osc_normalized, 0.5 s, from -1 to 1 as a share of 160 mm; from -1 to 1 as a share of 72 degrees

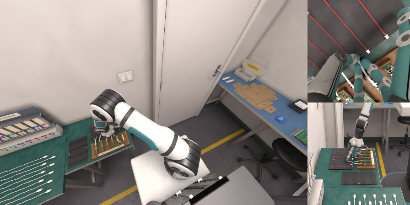R 524 343 821, 24 -3 -97, -97 10 -24, 6, tips 0 -11 146, 101 -33 138, 8 8 145, -7 9 145, -102 -33 138. Base. Camera 13 159 1731, 58 -26 -77, -40 -92 0

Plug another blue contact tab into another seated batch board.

[0.023, -0.004, 0.045, 0.000, 0.000, 0.007, 0.96, 0.000, 0.009, -0.002, 0.018, -0.004, -0.012, -0.002, -0.006, 0.000, 0.007, -0.006, -0.003, 0.010, 0.000, 0.009, 0.000, 0.000, 0.000]
